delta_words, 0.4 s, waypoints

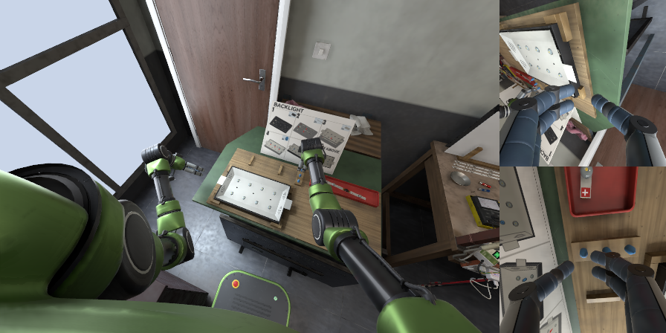R 277 802 570, 0 100 0, -38 0 -93, 22, tips 0 -20 145, 12 19 147, -12 19 147. L -247 752 502, 69 72 10, -64 54 54, 22, tips 0 20 145, 12 -19 147, -12 -19 147. Base. Camera 1710, 0 82 58, 100 0 0

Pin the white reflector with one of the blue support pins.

R right 1 down 22 tipaway 0 close 8t500504500i500496500m500496500 L right 0 close 1t500500500i500500500m500500500 B500500500
